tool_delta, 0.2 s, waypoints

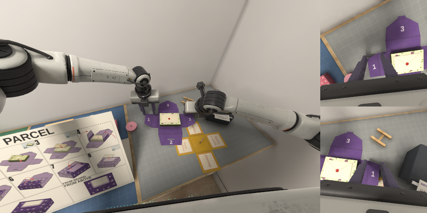R 167 475 378, -4 87 50, 100 4 1, 45. L -63 478 382, 4 99 14, 100 -4 2, 45. Base. Camera 1366, 0 75 67, 100 0 0

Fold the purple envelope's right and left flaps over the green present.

R504491493501500501499 L501510493498500500499 B500500500
